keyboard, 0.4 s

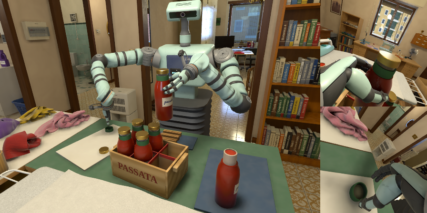R -309 463 1006, 2 100 0, -25 0 97, 55, tips 12 6 105, 18 73 105, 3 73 105. L 10 191 707, -90 42 -12, -13 0 99, 58, tips 13 -4 104, 16 -74 106, 2 -76 106. Base. Camera 534, -1 36 93, 100 3 0

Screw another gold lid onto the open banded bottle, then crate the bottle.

R> f7 w1 L> a7 f5 s92 x15
